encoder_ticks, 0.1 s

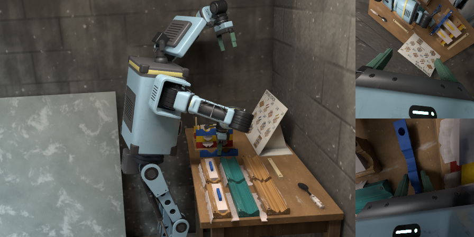R joints 82 38 -101 120 73 -77 103, 300 -128 25, -14 4 -99, 32 95 -1, 32. L joints 142 -1 -74 61 118 -103 83, 383 -82 589, 14 -25 -96, -13 96 -26, 110. Torso joints 501. Base. Camera -462 -1904 877, 27 91 -32, 95 -30 -5
2978,2479,904,3414,2875,1169,3222,32,3663,2035,1205,2738,3385,873,2993,110,501,0,0,2048

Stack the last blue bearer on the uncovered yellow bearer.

2979,2479,904,3414,2875,1168,3222,0,3662,2035,1205,2738,3385,873,2993,110,501,0,0,2048
